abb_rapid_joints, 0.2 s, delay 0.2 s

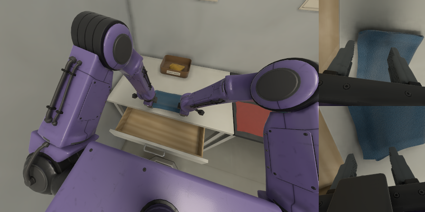R joints 124 -12 27 100 -72 -28 13, 504 -32 849, 34 -1 -94, 94 0 34, 60. L joints 131 -10 4 113 15 2 -96, 502 191 849, 34 0 -94, 94 0 34, 60. Torso joints 774. Base. Head 17 58. Camera 113 21 1475, 51 15 -85, 29 -96 0
T_ROB_R: MoveAbsJ [124.1,-11.6,27.0,100.3,-72.0,-27.9,13.1], vmax, fine, tool0;
T_ROB_R: g_MoveTo 60.3;
T_ROB_L: MoveAbsJ [131.3,-9.7,4.2,113.2,15.3,2.4,-95.9], vmax, fine, tool0;
T_ROB_L: g_MoveTo 60.0;
Set_torso [773.6];
Set_base [0.0,0.0,0.0];
Set_head [17.0,58.0];

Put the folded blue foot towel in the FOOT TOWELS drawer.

T_ROB_R: MoveAbsJ [117.3,-9.9,27.3,93.3,-72.9,-30.9,11.3], vmax, fine, tool0;
T_ROB_L: MoveAbsJ [125.8,-9.6,3.2,107.5,14.8,2.1,-96.1], vmax, fine, tool0;
Set_head [16.9,58.0];
